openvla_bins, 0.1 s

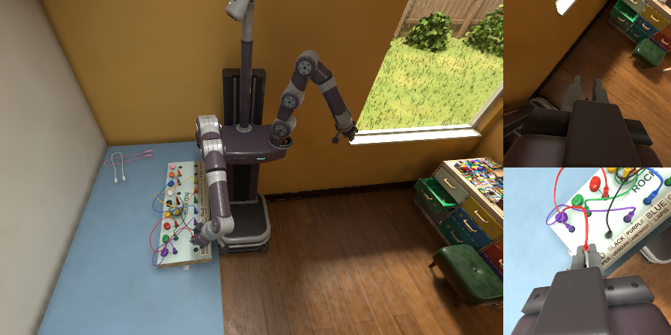R -227 291 990, -58 44 69, 39 -60 70, 11. L 504 -158 1275, 47 32 82, 59 58 -56, 25. Base. Camera 1043, 5 -71 -70

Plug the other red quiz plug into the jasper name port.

128 134 133 131 127 126 0 128 128 128 128 128 128 67 128 128 128
